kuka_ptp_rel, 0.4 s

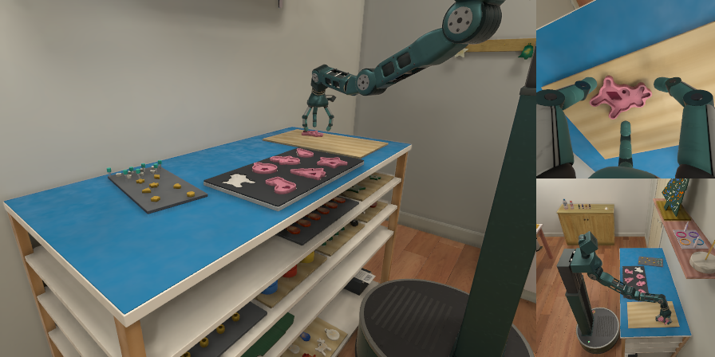R joints 17 56 46 -22 -67 -146, 668 -215 827, 0 0 -100, -66 75 0, 94, tips 0 -56 152, 48 27 153, -48 28 153. Torso joints 571. Base. Camera -126 1043 1115, 61 -71 -34, -76 -65 -1

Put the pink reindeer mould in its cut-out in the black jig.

PTP_REL {A1 -0.26, A2 -0.02, A3 -3.69, A4 -0.78, A5 3.35, A6 1.79}
GRIP(94.5)
